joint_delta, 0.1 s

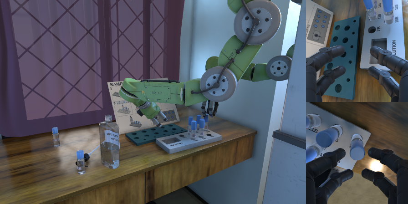R joints -13 -27 59 63 37 -115 114, 425 -123 873, 1 -1 -100, 45 -89 1, 33, tips 18 -25 146, 18 24 146, -18 15 144, -18 -14 143. L joints 33 -30 44 73 87 -111 -1, 422 190 900, 37 -68 -63, -90 -11 -41, 38, tips 18 27 147, 18 -27 147, -18 -27 146, -18 27 146. Torso joints 827. Base. Camera -347 646 1206, 85 -47 -25, -48 -88 1

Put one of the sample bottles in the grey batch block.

R500486529511516469509512t500495500i500506500m500515502r500484503 L497525544531418462514501t500500500i500500500m500500500r500500500 B500500500
